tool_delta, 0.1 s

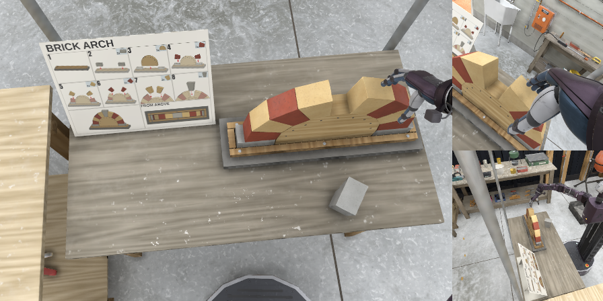R 363 779 376, -27 96 -4, -25 -3 97, 76, tips 12 -5 104, 18 83 106, 3 83 106, -11 83 102, -23 82 89. Base. Camera 1873, 0 95 32, 100 0 0

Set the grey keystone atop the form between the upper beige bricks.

R509449514504493481499t500500500m500500500r500500500l500500500 B500500500
